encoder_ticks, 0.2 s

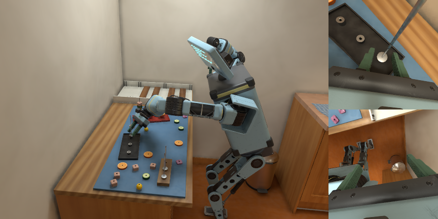R joints 88 119 -9 134 -37 115 -142, 157 -396 1195, 0 0 -100, 1 -100 0, 110. L joints 128 15 -120 86 -120 82 117, 649 170 943, 55 46 -70, 64 -76 1, 42. Torso joints 419. Base. Camera 338 1461 1761, 8 -89 -45, -99 -10 2
3049,3399,1945,3575,1631,3361,429,110,3504,2224,686,3025,688,2982,3384,42,419,0,0,2048

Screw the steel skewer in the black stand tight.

3050,3399,1945,3575,1631,3361,429,110,3486,2218,678,3019,673,2980,3397,42,419,0,0,2048
